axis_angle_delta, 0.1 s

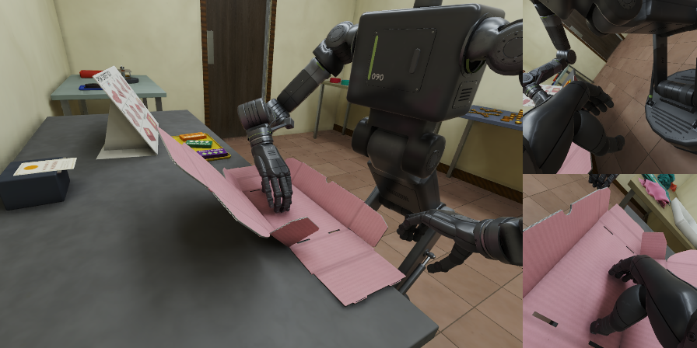R 390 -50 796, 1 1 -100, 7 100 1, 87, tips 15 -4 124, 21 97 126, 4 99 124, -12 99 121, -28 99 105. L 254 267 797, -1 -34 -94, 44 84 -31, 52, tips 15 -14 124, 21 -80 125, 4 -81 125, -12 -81 122, -28 -83 109. Base. Camera 764 412 1143, -52 -74 -43, -83 56 5

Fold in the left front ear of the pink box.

right position: -0.1 -0.3 -0.9; rotation: -0.78 0.63 -0.04 1.0; gripper: 8.6; thumb: 0.0 0.2 0.1; index: 0.0 0.0 0.0; middle: 0.0 -0.1 0.1; ring: 0.0 0.1 0.0; little: 0.0 0.0 0.0
left position: -0.8 -1.9 -0.4; rotation: 0.04 0.71 -0.71 0.3; gripper: 5.2; thumb: 0.0 0.0 0.0; index: -0.1 0.0 0.0; middle: 0.0 0.0 0.0; ring: 0.0 0.0 0.0
base: 0.0 0.0 0.0
